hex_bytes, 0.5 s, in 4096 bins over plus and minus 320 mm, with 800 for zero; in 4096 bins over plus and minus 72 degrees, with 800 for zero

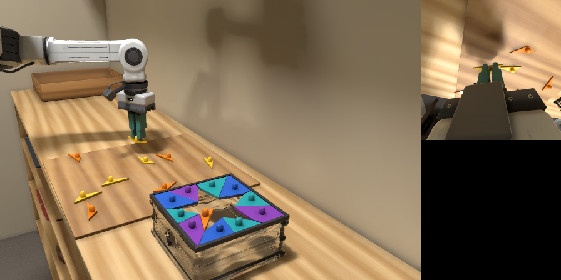R -199 370 981, 0 100 0, 88 0 -47, 10. Base. Camera 440, 1 37 93, 100 -2 0

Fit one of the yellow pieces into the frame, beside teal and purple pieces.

610A6D6E88068016DDFFF800800800
